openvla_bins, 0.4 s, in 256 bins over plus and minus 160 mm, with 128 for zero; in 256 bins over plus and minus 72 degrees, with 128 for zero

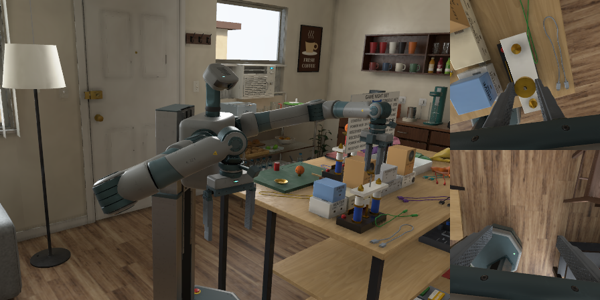R 11 227 1069, -3 97 24, -82 11 -56, 128. L 636 86 1621, -3 97 24, 54 22 -82, 40. Base. Camera 712, 3 -97 -24

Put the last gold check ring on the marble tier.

128 128 128 128 128 128 255 127 154 134 128 145 132 61 128 128 128
